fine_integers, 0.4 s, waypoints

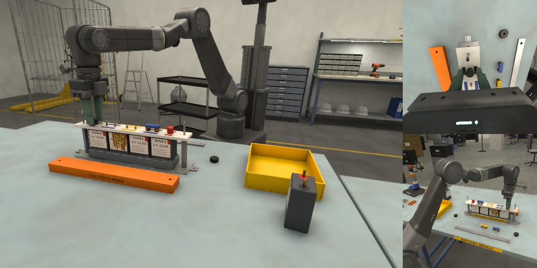R 709 -101 122, 0 0 -100, -92 -40 0, 32. Base. Camera 1039 566 321, -75 -58 -33, -62 78 3
70904,-10123,12215,26287,-17184,-37,3157,0,0,0

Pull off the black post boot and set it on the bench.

70921,-10145,12229,26288,-17183,-37,0,2,1,0
